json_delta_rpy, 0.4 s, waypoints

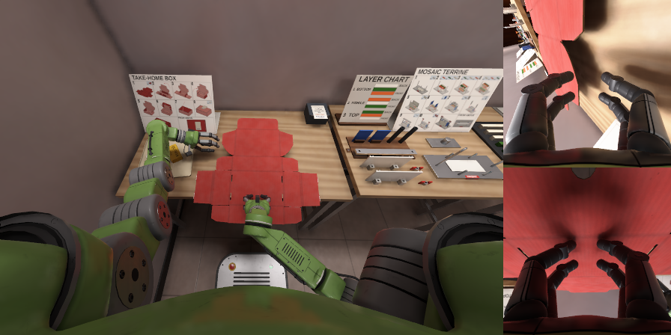R 378 -21 21, 62 -1 -78, 3 100 0, 30, tips 18 -23 147, 18 22 146, -18 23 147, -18 -23 147. L 659 191 66, 16 -81 -56, 16 58 -80, 39, tips 19 28 146, 18 -27 147, -18 -28 147, -18 27 147. Base. Head 0 57. Camera 102 1 726, 54 0 -84, 0 -100 0

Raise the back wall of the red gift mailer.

{"right": {"position": {"x": -0.3, "y": -0.2, "z": -2.0}, "rotation": {"roll": 0.0, "pitch": 0.1, "yaw": 0.1}, "grip": 0.24, "thumb": {"thumb_x": 1.1, "thumb_y": 1.1, "thumb_z": -1.0}, "index": {"index_x": 0.0, "index_y": 2.0, "index_z": 0.9}, "middle": {"middle_x": 0.0, "middle_y": 0.2, "middle_z": 0.1}, "ring": {"ring_x": 0.0, "ring_y": -0.2, "ring_z": 0.1}}, "left": {"position": {"x": 2.0, "y": -27.2, "z": -1.4}, "rotation": {"roll": 0.4, "pitch": 0.1, "yaw": -0.7}, "grip": 0.22, "thumb": {"thumb_x": 0.0, "thumb_y": -6.8, "thumb_z": 0.0}, "index": {"index_x": 0.0, "index_y": 7.1, "index_z": 0.0}, "middle": {"middle_x": 0.0, "middle_y": 7.1, "middle_z": 0.0}, "ring": {"ring_x": 0.0, "ring_y": -7.1, "ring_z": 0.0}}, "base": {"forward": -0.1, "left": -0.1, "turn_left": 0.0}}
